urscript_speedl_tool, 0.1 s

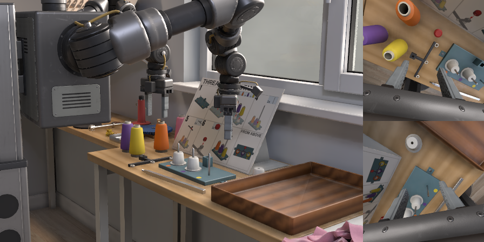R 143 333 1515, 0 100 0, -13 0 -99, 64. L -84 316 1754, 0 100 0, 79 0 -62, 60. Base. Camera 482, 0 19 98, 100 -1 0

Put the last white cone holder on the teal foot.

speedl(in_tool([0.208, -0.035, 0.113, -0.02, 0.01, 0.56]), a=5) # right
rq_move(107) # right
speedl(in_tool([0.000, 0.000, 0.000, 0.00, 0.00, 0.00]), a=5) # left
rq_move(117) # left
set_base([0.000, 0.000, 0.00])
